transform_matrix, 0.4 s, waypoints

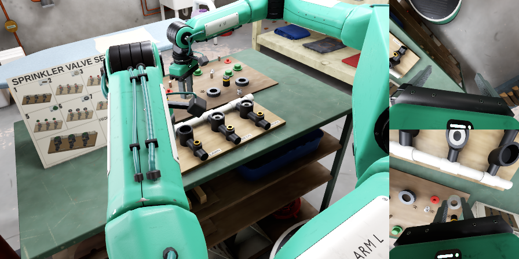R 655 -191 111, 1 0 -100, 17 98 0, 33. L 500 286 239, 0 0 -100, 0 100 0, 110. Base. Camera 255 620 629, 34 -72 -61, -93 -37 -8
right matrix: -0.985 0.174 0.011 0.655 0.174 0.985 0.000 -0.191 -0.011 0.002 -1.000 0.111; gripper: 0.033
left matrix: -1.000 -0.001 -0.003 0.500 -0.001 1.000 0.000 0.286 0.003 0.000 -1.000 0.239; gripper: 0.110
base: 0.000 0.000 0.000

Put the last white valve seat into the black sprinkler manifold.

right matrix: -0.985 0.173 0.009 0.617 0.173 0.985 0.005 -0.090 -0.008 0.006 -1.000 0.114; gripper: 0.027
left matrix: -1.000 -0.001 -0.002 0.500 -0.001 1.000 0.000 0.286 0.002 0.000 -1.000 0.240
